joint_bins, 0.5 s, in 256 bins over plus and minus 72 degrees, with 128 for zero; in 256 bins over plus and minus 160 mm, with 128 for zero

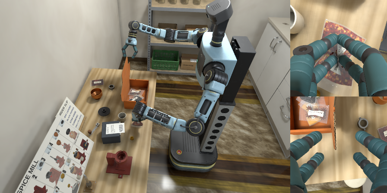R joints 66 32 -40 70 79 -95 29, 606 -181 1062, 13 48 -87, 99 -7 11, 46, tips 19 -31 131, 19 31 131, -19 31 131, -19 -32 131. L joints 22 47 -22 94 75 -83 31, 489 256 878, 11 -45 -89, -97 -22 0, 0, tips 19 4 133, 19 -7 134, -19 -9 133, -19 8 133. Torso joints 731. Base. Camera 375 1048 1862, 6 -71 -70, -100 -9 0

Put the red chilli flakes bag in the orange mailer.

128 128 128 127 128 128 127 104 128 128 128 128 128 128 128 128 128 128 128 128 132 134 134 133 136 118 132 1 128 123 126 128 135 124 128 136 125 128 120 124 128 128 128 128
